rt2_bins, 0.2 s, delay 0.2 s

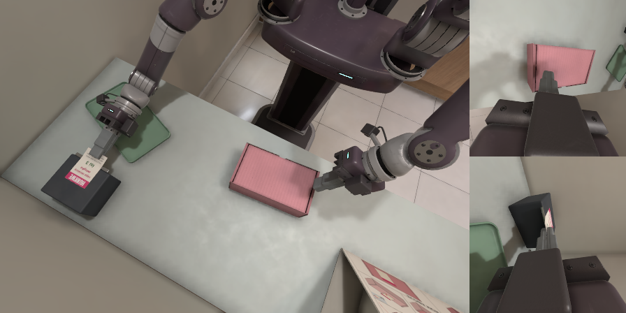R 663 -408 930, 98 1 -17, 17 0 98, 0. L 480 117 981, 28 -38 -88, -2 -92 39, 0. Base. Camera 706 -30 1488, -35 -11 -93, -47 88 7

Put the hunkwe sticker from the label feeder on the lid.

0 122 128 142 128 140 128 255 127 128 128 128 128 128 254 128 128 128
